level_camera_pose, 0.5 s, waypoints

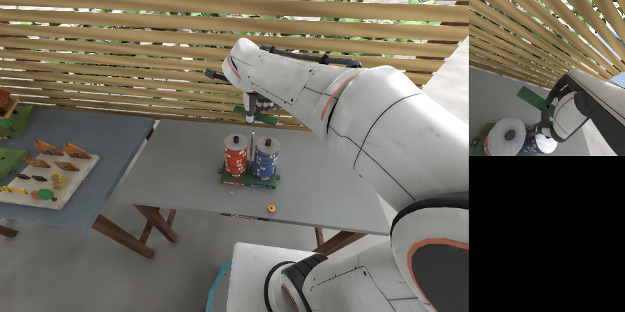R 80 431 537, 3 100 4, 50 -5 87, 11, tips 24 44 154, 25 88 156, 9 64 89, -14 60 79, -31 59 72. Base. Camera 736, 0 77 63, 100 0 0
R520608384503600504550495587011t500500500i500500500m500500500r500500500l500500500 B500500500

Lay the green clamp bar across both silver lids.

R521605375500600505518495598000t501508497i501492496l501500500 B500501500
